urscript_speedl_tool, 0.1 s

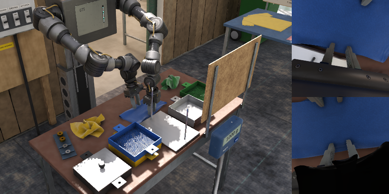R -47 1033 1479, 21 97 -14, -56 0 -83, 32. L 42 1034 1418, 0 100 0, 59 0 81, 30. Base. Camera 1049, 0 55 83, 100 -1 0

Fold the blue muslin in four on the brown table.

speedl(in_tool([0.000, 0.000, 0.000, 0.00, 0.00, 0.00]), a=5) # right
rq_move(180) # right
speedl(in_tool([0.001, 0.000, 0.015, 0.00, 0.00, 0.00]), a=5) # left
rq_move(185) # left
set_base([0.000, 0.000, 0.00])
